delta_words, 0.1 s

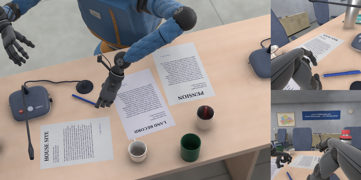R -521 1371 1232, 68 67 -31, -5 -37 -93, 96, tips 17 -13 122, 29 106 124, 6 107 125, -18 107 121. L -234 1550 1097, -38 91 16, 19 -9 98, 13, tips 17 -26 107, 26 -66 109, 6 -44 75, -13 -40 67. Camera 1602, -4 80 59, 100 5 0

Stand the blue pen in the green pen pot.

R right 0 tipaway 0 L left 1 down 1 tipaway 0 open 1t499500500i500500500m500500500r500500499
